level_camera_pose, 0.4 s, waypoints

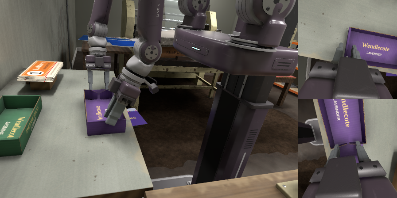R -169 302 744, 11 94 -33, -95 0 -33, 52. L -80 300 510, -39 91 -15, -32 1 95, 28. Base. Camera 357, 5 41 91, 99 -11 0
R458576436511594467405500467052 L480575378461591485468501595028 B500500500

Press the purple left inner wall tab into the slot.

R458577436511594468405500467053 L480583377461591484468503595020
